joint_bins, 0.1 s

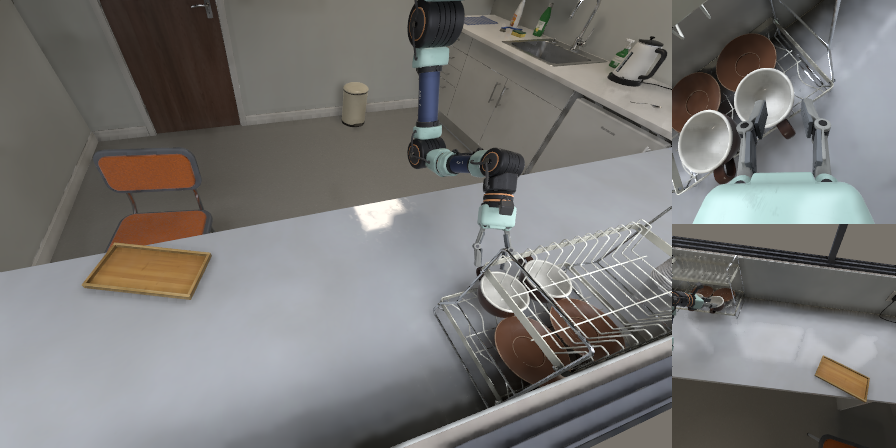R joints -2 15 109 -19 -79 -146, 556 -59 151, 68 -31 -66, -53 -84 -16, 45. Torso joints 337. Base. Camera 835 -556 710, -64 23 -73, 30 95 4

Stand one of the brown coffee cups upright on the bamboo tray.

131 129 118 129 137 129 119 128 128 128 128
